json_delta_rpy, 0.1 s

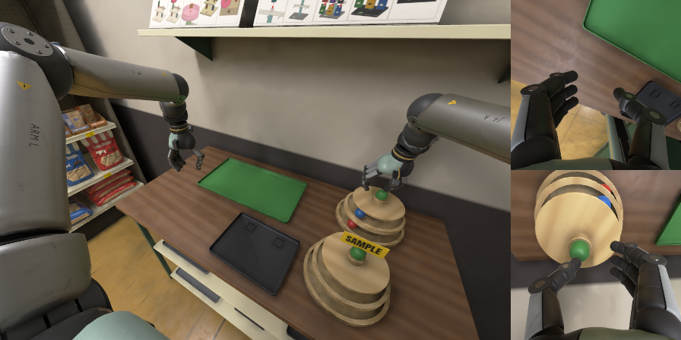R 746 -151 183, 22 7 -97, 0 100 7, 44, tips 0 -32 144, 23 30 146, 0 30 146, -23 30 146. L 557 515 194, 1 0 -100, 28 -96 0, 55, tips 0 37 144, 23 -35 146, 0 -36 146, -23 -35 146. Base. Camera 132 38 607, 73 33 -60, 41 -91 0

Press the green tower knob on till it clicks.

{"right": {"position": {"x": 0.3, "y": -0.3, "z": 0.8}}}
